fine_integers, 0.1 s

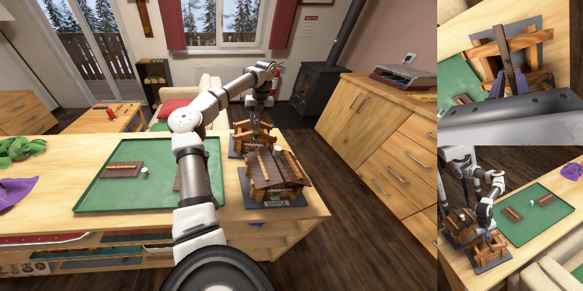R 825 -179 156, 0 0 -100, -12 -99 0, 23. Base. Camera 254 -1 529, 74 -1 -67, -2 -100 0
82465,-17946,15573,31324,-1896,-24,2258,0,0,0

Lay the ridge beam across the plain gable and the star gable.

82464,-17958,15538,31320,-1910,-15,3044,-4,5,-1
